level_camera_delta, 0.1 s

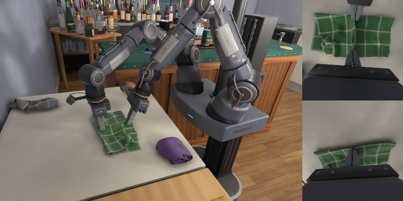R -178 486 633, 6 100 2, -41 0 91, 2. L -73 487 681, -36 92 -16, -41 -1 91, 2. Base. Camera 1301, 2 49 87, 100 -4 0

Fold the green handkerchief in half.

R501481501500500500498 L501482500500500500499 B500500500
